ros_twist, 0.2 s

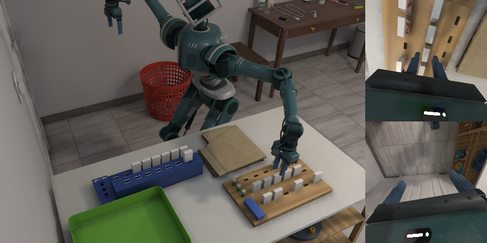R 381 -293 417, 0 0 -100, 0 100 0, 110. L 167 758 100, 12 -1 -99, -13 -99 0, 32. Base. Camera 1084 1366 1141, -45 -65 -61, -82 57 0

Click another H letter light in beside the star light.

right_twist: {linear: {x: 0.000, y: 0.000, z: 0.000}, angular: {x: 0.00, y: 0.00, z: 0.00}}
right_gripper: {position: 0.110}
left_twist: {linear: {x: -0.001, y: -0.001, z: -0.010}, angular: {x: 0.00, y: 0.00, z: 0.00}}
left_gripper: {position: 0.032}
cmd_vel: {linear: {x: 0.000, y: 0.000}, angular: {z: 0.00}}
